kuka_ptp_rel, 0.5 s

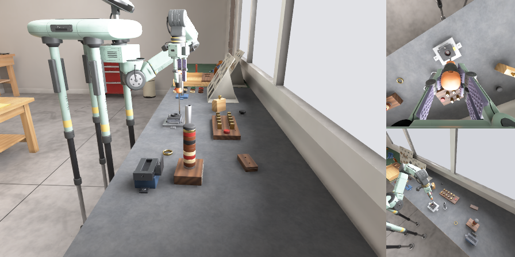R joints -38 118 59 112 -128 -105 -69, 538 -175 217, 0 1 -100, 31 95 1, 31. Torso joints 601. Base. Camera 877 -1285 417, -22 91 -36, 97 24 0

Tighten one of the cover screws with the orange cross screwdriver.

PTP_REL {A1 -0.14, A2 -0.07, A3 -0.19, A4 0.23, A5 -0.20, A6 0.03, A7 -59.81}
GRIP(21.7)
